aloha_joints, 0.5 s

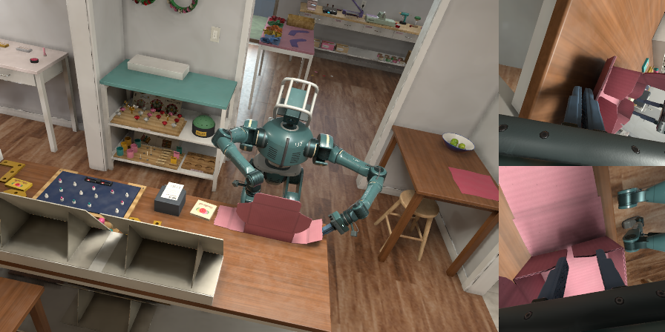R joints 115 22 -114 70 -57 91 -46, 523 -133 74, -14 2 -99, -99 4 14, 42. L joints 98 58 -102 85 -45 55 -154, 552 220 38, 23 -70 -67, 14 -66 74, 4. Torso joints 243. Base. Camera 1759 -165 1233, -80 0 -59, -12 98 16
[1.715, 1.015, -1.782, 1.490, -0.789, 0.957, -2.682, 0.04, 2.004, 0.378, -1.993, 1.222, -0.993, 1.582, -0.798, 0.38, 0.243, 0.000, 0.000, 0.000]

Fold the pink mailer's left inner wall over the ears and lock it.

[1.798, 0.984, -1.774, 1.583, -0.862, 0.902, -2.500, 0.35, 1.981, 0.376, -2.004, 1.219, -1.004, 1.563, -0.803, 0.40, 0.242, 0.000, 0.000, 0.000]
